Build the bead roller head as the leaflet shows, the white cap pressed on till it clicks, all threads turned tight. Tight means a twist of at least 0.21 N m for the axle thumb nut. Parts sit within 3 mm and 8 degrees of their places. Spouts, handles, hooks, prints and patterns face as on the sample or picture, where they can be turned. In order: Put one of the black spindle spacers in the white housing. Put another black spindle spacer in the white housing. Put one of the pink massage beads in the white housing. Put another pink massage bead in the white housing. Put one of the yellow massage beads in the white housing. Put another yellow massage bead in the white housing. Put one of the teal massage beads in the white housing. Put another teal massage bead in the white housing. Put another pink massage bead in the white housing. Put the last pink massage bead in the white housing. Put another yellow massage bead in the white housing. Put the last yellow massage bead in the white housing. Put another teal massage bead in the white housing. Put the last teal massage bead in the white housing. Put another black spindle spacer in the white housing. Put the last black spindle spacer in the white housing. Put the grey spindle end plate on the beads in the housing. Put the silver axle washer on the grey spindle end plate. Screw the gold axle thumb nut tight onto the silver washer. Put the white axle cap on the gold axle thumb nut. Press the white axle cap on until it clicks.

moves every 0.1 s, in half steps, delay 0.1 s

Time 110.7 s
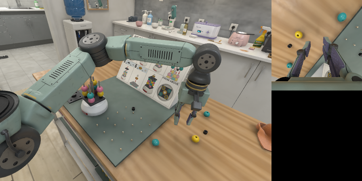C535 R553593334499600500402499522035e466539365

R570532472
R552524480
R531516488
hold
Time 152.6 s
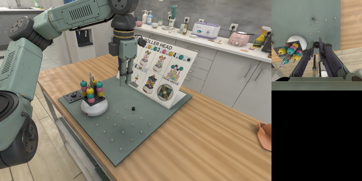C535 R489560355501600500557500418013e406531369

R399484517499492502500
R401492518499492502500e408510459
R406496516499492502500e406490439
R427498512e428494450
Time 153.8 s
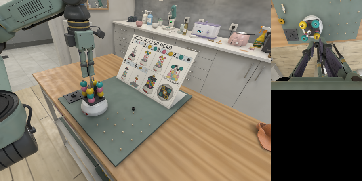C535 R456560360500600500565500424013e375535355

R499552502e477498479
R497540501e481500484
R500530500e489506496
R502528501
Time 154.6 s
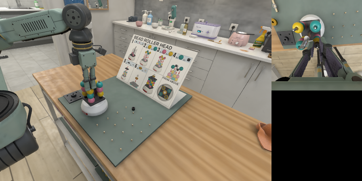C535 R456574361500600500565500424013e370539353

hold
R500500500500500500514
hold
hold
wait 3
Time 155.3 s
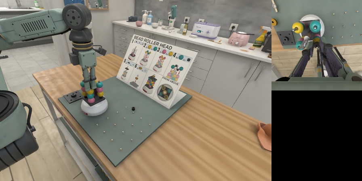C535 R456574361500600500565500424019e370539353

hold
hold
R500490500
R500472500
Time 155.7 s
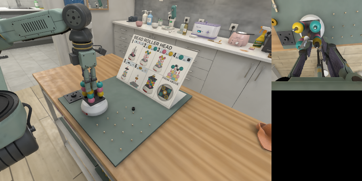C535 R456574361500600500565500424028e370539353

R500448500
R500424500
R506414501500498500500e527468502
R517412503500494500500e543476519
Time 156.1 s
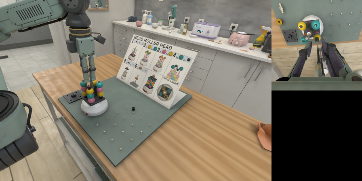C535 R456561361500600500565500424028e372534352

R541438506500486500500e553468520
R571476510500476500500e569472529
R582518512500468500500e568492538
R576550513500466500500e552498529
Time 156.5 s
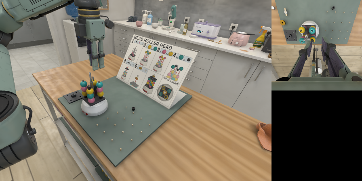C535 R467551362500600500575500433028e383528356

R566570511500466500500e536496517
R560576508501466498500e537514527
R560582508501464498500e540532538
R558582509501466498500e542526532
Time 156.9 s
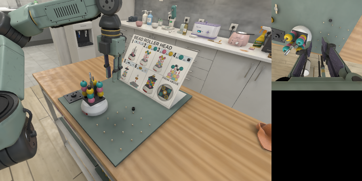C535 R481565364500600500589500455028e394528362

R558582509501466498500e545532534
R558582509501466498500e550542537
R556580508501468498500e548534529
R553576509501468498500e546522521
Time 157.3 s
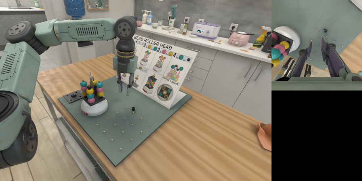C535 R494583366500600500598500478028e404535370

R547564507501472498500
R534546506501482498500
R520528502501490498500
hold
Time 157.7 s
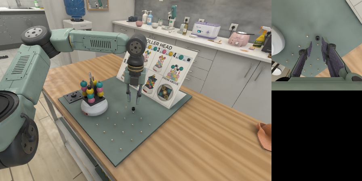C535 R503595368500600500600500496028e413539374

R500502500500498500500
hold
hold
R500516500500500500503
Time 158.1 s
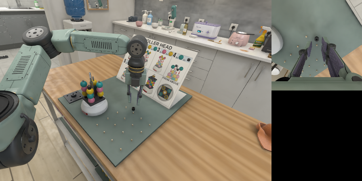C535 R503596368500600500600500498028e413539374

R500534500
R500540500
R499538502
R500534500
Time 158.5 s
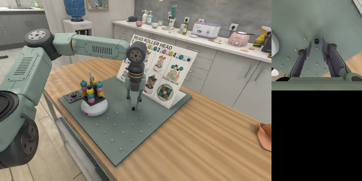C535 R503602368500600500600501498031e413542375

R500530500
R500516500
R500506500
hold
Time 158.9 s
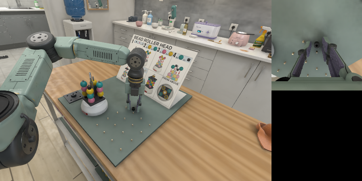C535 R503608368500600500600500498031e413544376

R500500500
R500500500500500500477
hold
hold
hold
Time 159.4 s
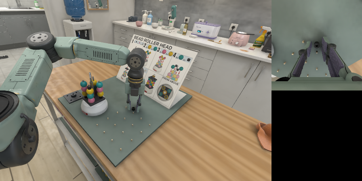C535 R503608368500600500600500498025e413544376

hold
hold
hold
hold
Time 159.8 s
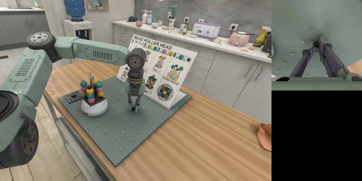C535 R503608368500600500600500498014e413544376

R500496500
R500480500
R500464500
R500452500
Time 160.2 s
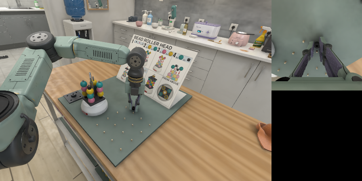C535 R503606368500600500600500498013e413543375

R497444501
R490442501
R479442504500496500500
R461438507500492500500
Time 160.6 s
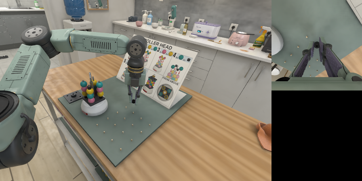C535 R502595368500600500600500498013e412538373

R444432511500488500500
R433428514500486500500e443482475
R431426514499486502500
R431426514499486502500
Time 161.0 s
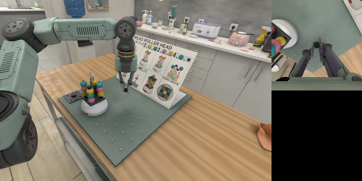C535 R491580370501600501600499506013e402533368

R429424513499484502500
R426430514499484502500
R422438516499484502500
R417454518499486502500
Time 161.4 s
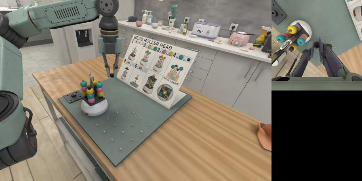C535 R476564373500600500599500517013e390528361

R416472515499488502500e446520477
R432488513500490500500e456528488
R452498511500492500500e469518489
R478502505e485506493
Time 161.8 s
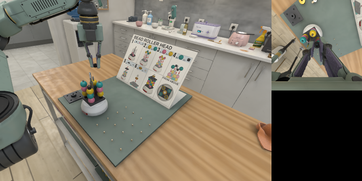C535 R459556376501600500596499526013e378531355

R493502503e498502499
hold
R500500500
R500504500
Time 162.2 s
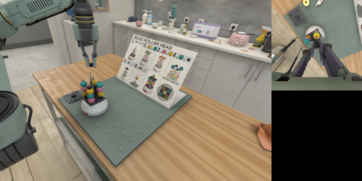C535 R456557377500600500596500528013e376532354

R500522500
R500542500
R500550500
R499552502
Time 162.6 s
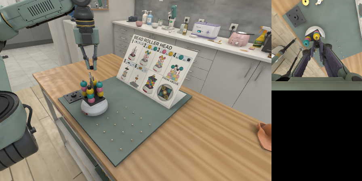C535 R456561377500600500596500528013e375534354

R499542502
R500530500
R500526500
R500526500
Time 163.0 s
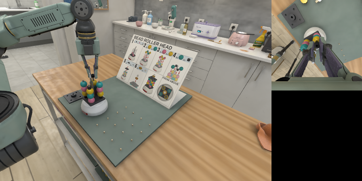C535 R456570377500600500596500528013e373538355

R500516500
R500504500
hold
hold
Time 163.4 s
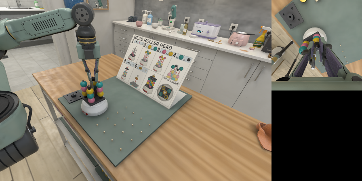C535 R456574377500600500596500528013e372540355

R500500500500500500514
hold
hold
hold
hold
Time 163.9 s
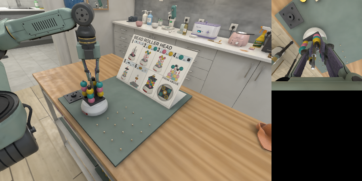C535 R456574377500600500596499528025e372540355

hold
R500490500
R500470500
R500452500
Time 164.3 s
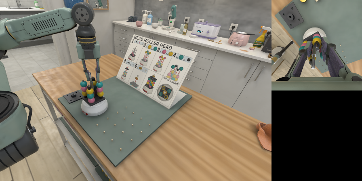C535 R455573377500600500596500528028e372540355

R501444498
R493444500
R481450505e503486495
R461474514
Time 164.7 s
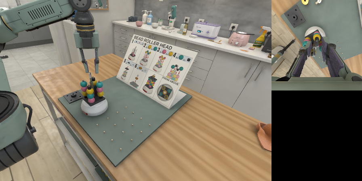C535 R455562377501600500596499528028e374534354

R437508520e458510468
R427546521e443516454
R433574518e443530459
R443590517e450526456
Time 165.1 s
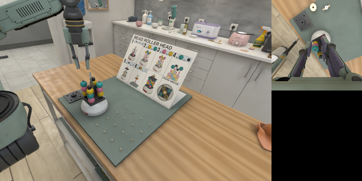C535 R443563381501600500596499528028e366536348

R446594519e455528459
R446590516e457542467
R447588515e464556478
R455578513e470540475
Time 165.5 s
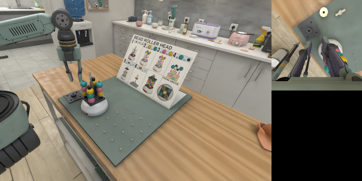C535 R431582385501600500596499528028e356544340

R468556511e481506473
R480532507e492486479
hold
hold
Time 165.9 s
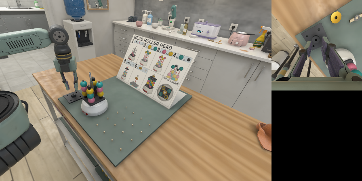C535 R424595387501600500596500528028e351548334

R500500500
hold
R500508500500498500512
R500520500
R498530499
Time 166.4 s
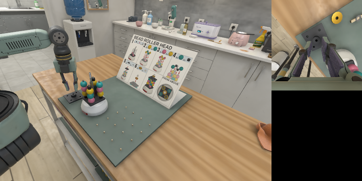C535 R423596387500600500596500528028e351548334

R498532499
R498532499
R500530500
R500520500
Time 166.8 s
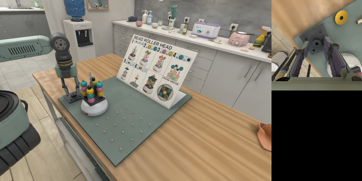C535 R423603387500600500596500529040e350551334

R500508500
hold
hold
R500500500500500500475
hold
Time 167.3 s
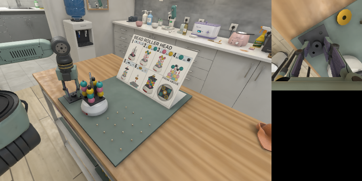C535 R423606387500600500596500529040e350552334

hold
hold
hold
hold
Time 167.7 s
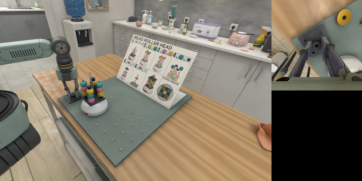C535 R423606387500600500596500529024e350552334

hold
hold
R500496500
R500480500
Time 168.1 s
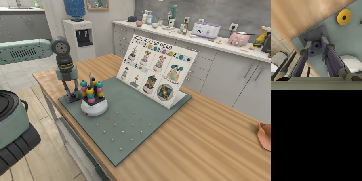C535 R423606387500600500596500529023e350552334

R503462499
R509442496
R515428490
R522414487
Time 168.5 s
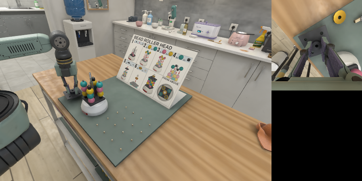C535 R424598387501600500596499529023e351548334

R527406486
R528402484499498502500
R529402482e530468520
R532398482500498500500e531486535
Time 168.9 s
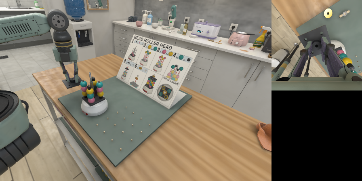C535 R429578383500600500596500529023e356537335

R534404483e534496544
R548418475e545494553
R563438465500498500500e551492554
R576470459e552490550
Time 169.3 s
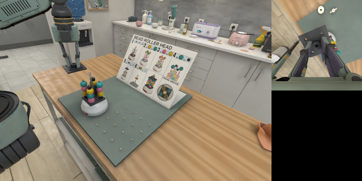C535 R437557379500600501595500530023e364535344

R577498457498498499500e547484535
R564510464498498499500e536484522
R542508476e527498521
R521506489e515508518
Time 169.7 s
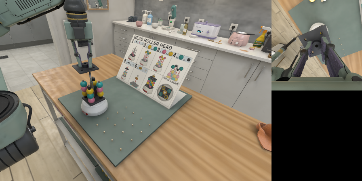C535 R453554370499600501595500532023e373532351

R507502497
hold
R500500500
R502502501500498500500
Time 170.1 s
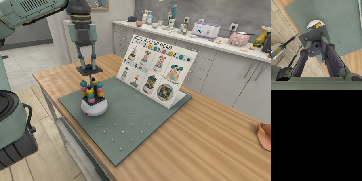C535 R456555369500600500595500532023e375532354

R502508501500490500500
R499516502500484500500
R499518502500488500500
R500516500
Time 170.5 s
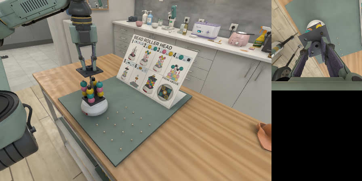C535 R456557369500600500593500538023e375532353

R500518500
R500524500
R500530500500498500500
R500534500
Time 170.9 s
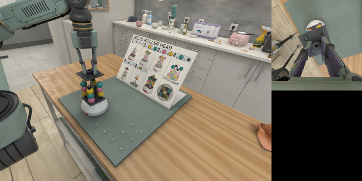C535 R456561369500600500592500539023e373534353

R500528500500500500500
R500520500
R500514500
R500514500
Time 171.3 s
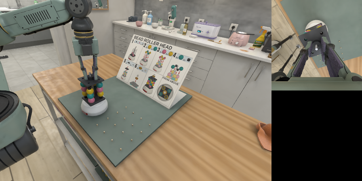C535 R456567369500600500592500540023e372536353

hold
hold
R500502500500500500512
hold
